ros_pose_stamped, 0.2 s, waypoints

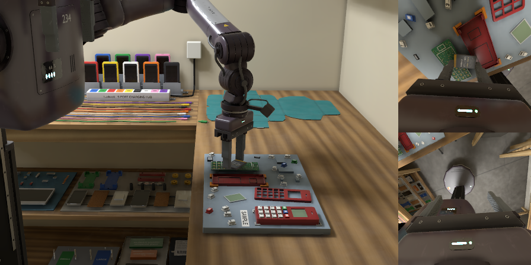R 230 -105 401, 0 0 -100, 0 -100 0, 110. L 437 281 53, -1 0 -100, -31 -95 0, 52. Base. Camera 697 -893 530, -27 91 -32, 96 29 0
right_pose: {position: {x: 0.2297, y: -0.1050, z: 0.4010}, orientation: {x: 1.000, y: 0.000, z: -0.001, w: 0.001}}
right_gripper: {position: 0.1100}
left_pose: {position: {x: 0.4366, y: 0.2810, z: 0.0531}, orientation: {x: -0.987, y: 0.159, z: 0.003, w: 0.000}}
left_gripper: {position: 0.0515}
base: {forward: 0.0000, left: 0.0000, turn_left: 0.000}

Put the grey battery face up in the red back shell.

right_pose: {position: {x: 0.2297, y: -0.1051, z: 0.4010}, orientation: {x: 1.000, y: 0.000, z: -0.001, w: 0.002}}
left_pose: {position: {x: 0.4375, y: 0.2607, z: 0.0533}, orientation: {x: -0.926, y: 0.377, z: 0.001, w: -0.003}}
left_gripper: {position: 0.0492}
base: {forward: 0.0000, left: -0.0002, turn_left: 0.000}
